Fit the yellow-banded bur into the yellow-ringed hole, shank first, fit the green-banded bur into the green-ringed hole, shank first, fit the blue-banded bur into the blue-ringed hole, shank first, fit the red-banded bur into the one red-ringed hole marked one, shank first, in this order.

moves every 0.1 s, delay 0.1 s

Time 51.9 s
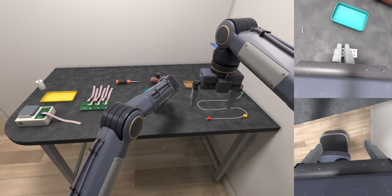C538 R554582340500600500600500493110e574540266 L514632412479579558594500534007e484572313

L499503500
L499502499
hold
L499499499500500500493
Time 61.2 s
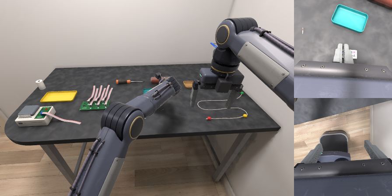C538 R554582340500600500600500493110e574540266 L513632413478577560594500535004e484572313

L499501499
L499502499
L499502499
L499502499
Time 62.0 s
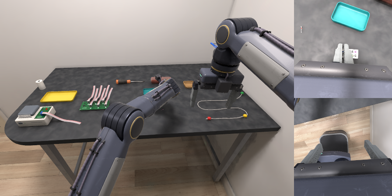C538 R554582340500600500600500493110e574540266 L513634413477577560594500535004e484572313

L499500499500500500510
L499500499500500500505
L499498499
L499497499
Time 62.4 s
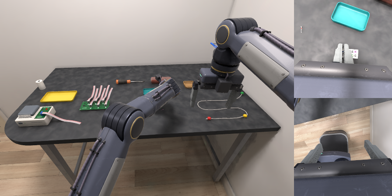C538 R554582340500600500600500493110e574540266 L513634413477576560594500535004e485573313

L499494499
L500491499
L497491500500500499500
L491493500498500499500
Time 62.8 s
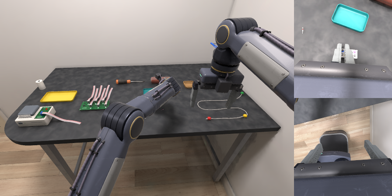C538 R554582340500600500600500493110e574540266 L513631413477577560594500535007e484572313

L483496501496500499519
L477498502495500498500
L471500503494500497500
L465501503492500497500
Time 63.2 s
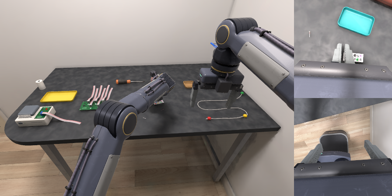C538 R554582340500600500600500493110e574540266 L506630414479580556594500535007e480571314

L462502503491500497500
L460503503491500496500
L462504503491500496500
L465504503492499497500
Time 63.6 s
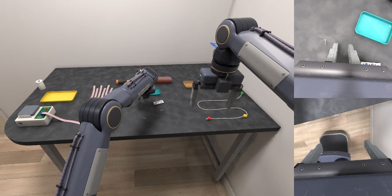C538 R554582340500600500600500493110e575540266 L490632415483588545594500535026e469570317

L472505502493500498500
L478505502495500498500
L483504501497500498500
L489503500498500499500
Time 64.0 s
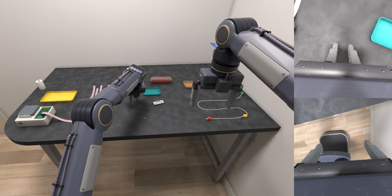C538 R554582340500600500600500493110e575540266 L479634417486592537594500535026e462573321

L494502499
hold
hold
hold
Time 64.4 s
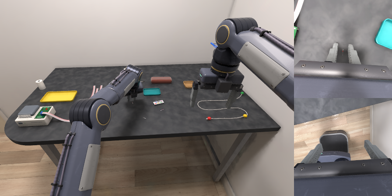C538 R554582340500600500600500493110e575540266 L477635417487592536594500535026e460574322

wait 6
L500501499500498500484
L501503499500494500500
L501504499500493500500
L500505499
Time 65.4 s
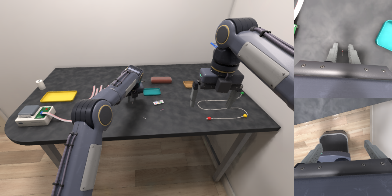C538 R554582340500600500600500493110e575540266 L477636417485593535592500540026e461575322

L499505499
L499503499
L500501499
L500501499
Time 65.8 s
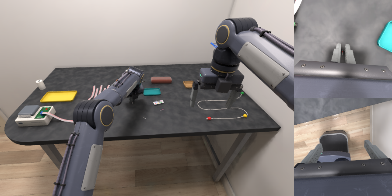C538 R554582340500600500600500493110e575540266 L477638417484593534591500541010e462576322

L500501499
hold
L500499499
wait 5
L499499499
L499499499500500500490
hold
hold
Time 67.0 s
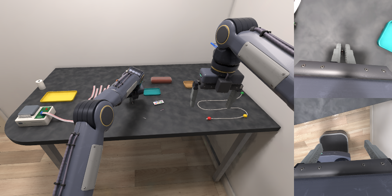C538 R554582340500600500600500493110e575540266 L477638417484593534591500541010e462576322

hold
hold
hold
hold
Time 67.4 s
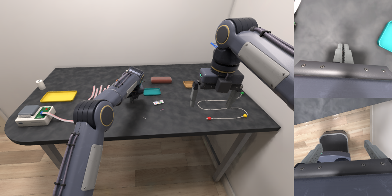C538 R554582340500600500600500493110e575540266 L477638417484593534591500541004e462576322

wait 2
L500498499
L500496499
L500495498
L500493494500498500500
L501491488500496500500
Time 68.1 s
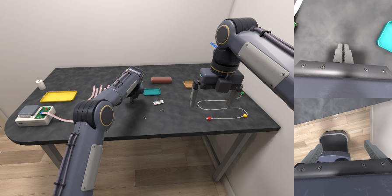C538 R554582340500600500600500493110e575540266 L477637417484593534591500541004e462576322

L502490480500494500500
L503491472500492500500
L504493464500488500500
L505495458499486500500
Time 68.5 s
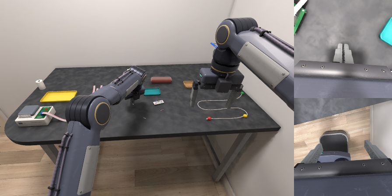C538 R554582340500600500600500493110e575540266 L479633408481592533586500550004e461568317

L505498453499485500500
L505500452500485500500
L505502455500486500500
L504504462499487500500
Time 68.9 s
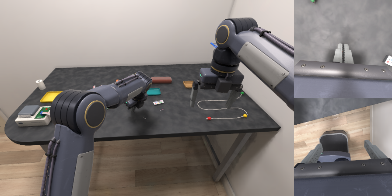C538 R554582340500600500600500493110e575540266 L481633389475592528574499567004e463556306

L503507470499490500500
L502508478500493500500
L501508487500496500500
L500507494
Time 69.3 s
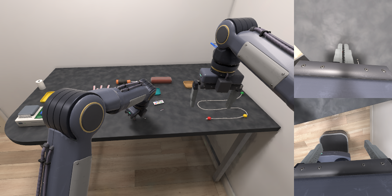C538 R554582340500600500600500493110e575540266 L482636378471593524564500577004e464551300

L500505498
hold
hold
hold
L499499499500500500510
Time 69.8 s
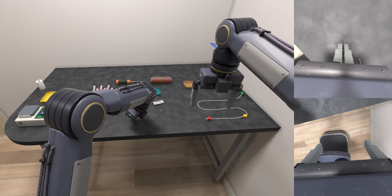C538 R554582340500600500600500493110e575540266 L482638377471593524564500577004e465551300

L499499499500500500505
hold
L500498499
L500496499
L500495500
L500495499499500498500
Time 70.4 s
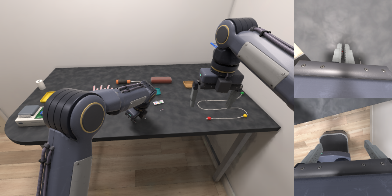C538 R554582340500600500600500493110e575540266 L482637377471593524564500577007e464551300

L500494499496499495500
L500494499493499491519
L501495498490499488500
L501496498488500486500
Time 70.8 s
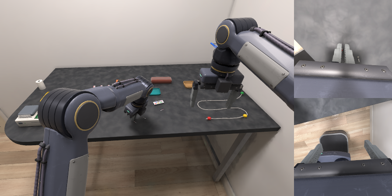C538 R554582340500600500600500493110e574540266 L483635377479596517563500578007e461552301

L501496498487500484500
L501498498488500484500
L501498498488499484500
L501498498488499485500
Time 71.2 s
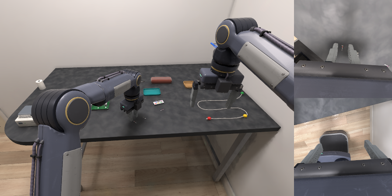C538 R554582340500600500600500493110e575540266 L483634376501600499563500578026e454555306

L501497498488499485500
L502498498488500485500
L502498498488500485500
L501499498488499485500
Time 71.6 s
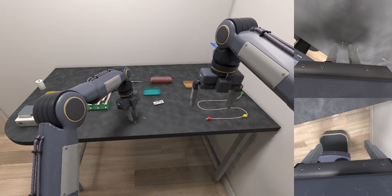C538 R554582340500600500600500493110e575540266 L484633376523596482562500578026e448561312

L501499497488499485500
L501499497488499484500
L502499498488500484500
L502500498489500485500
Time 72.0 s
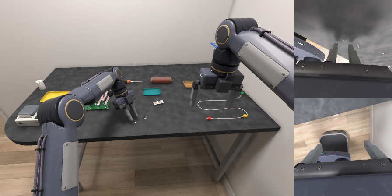C538 R554582340500600500600500493110e575540266 L484633375543584467561500579026e442569318

L501501498489499485500
L501501498490499487500
L501502498493500491500
L501502498496500495500
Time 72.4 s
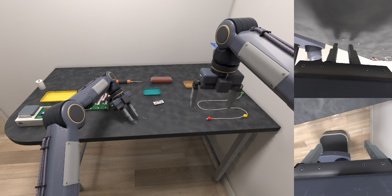C538 R554582340500600500600500493110e575540266 L485633375558568455561500579026e439579324

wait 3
L500499499
hold
hold
L500501499500501500484
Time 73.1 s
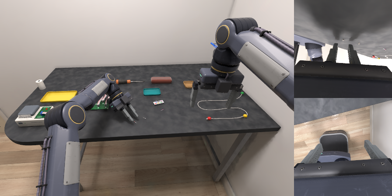C538 R554582340500600500600500493110e575540266 L485634375560565454561500579026e438582325

L501503498500502500500
L501504497500503500500
L501504498
L500505499
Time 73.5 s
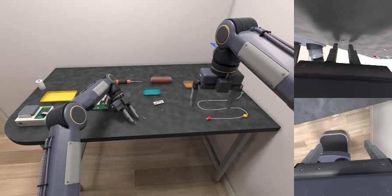C538 R554582340500600500600500493110e575540266 L485635374559565452563500578026e438583326

L500504499
L500503499
hold
L500501499
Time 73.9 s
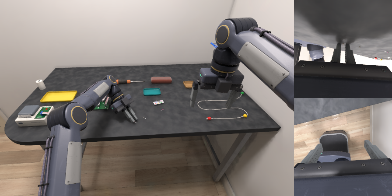C538 R554582340500600500600500493110e575540266 L485637374559565452563500577010e439584326

L500501499
L500501499
L500499499
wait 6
L500499499500500500490
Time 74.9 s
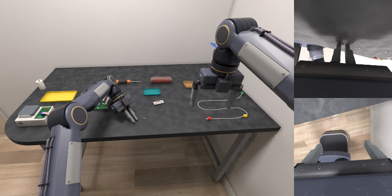C538 R554582340500600500600500493110e575540266 L485637374559565452563500577010e439584326

hold
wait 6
L500499499500500500517
hold
hold
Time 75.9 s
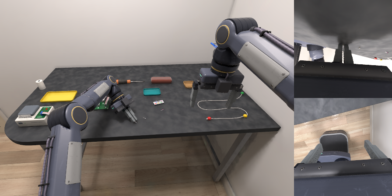C538 R554582340500600500600500493110e575540266 L485637374559565452563500577004e439584326

hold
hold
hold
L500499499500499500500
L500499499500496500500
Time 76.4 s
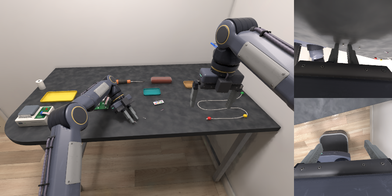C538 R554582340500600500600500493110e575540266 L485637374559565452563500577021e439584326

L500498499500492500500
L500498499500490500500
L500497499501490500500
L500498500501492500500
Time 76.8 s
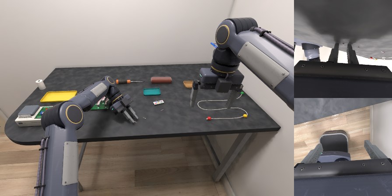C538 R554582340500600500600500493110e575540266 L486637374563565457556500583021e436580324

L500498500500495500500
hold
hold
hold
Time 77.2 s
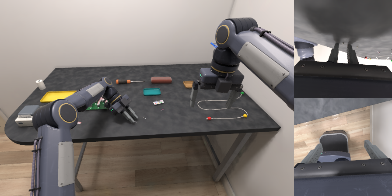C538 R554582340500600500600500493110e575540266 L486636375566565463549500587021e434577322

L501500498500501500490
L500500498500502500500
L500501499500503500500
hold
L501501499
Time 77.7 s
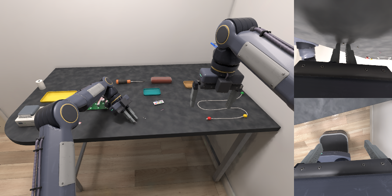C538 R554582340500600500600500493110e575540266 L486637374565565461552500586011e434578322

L500501499
hold
L500501499
L500499499
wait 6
L500499499500500500490
hold
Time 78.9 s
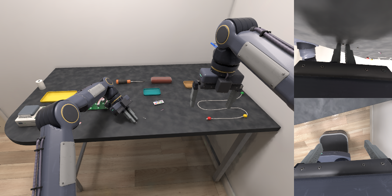C538 R554582340500600500600500493110e575540266 L486637374565565461552500586011e435578323

hold
hold
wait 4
L500498499
L500497499
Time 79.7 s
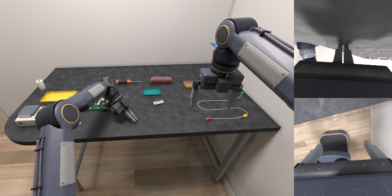C538 R554582340500600500600500493110e575540266 L486637374565565460552500586004e435579323

L500495499
L500493499501500501500
L501490501502502503500
L504489503504505505500
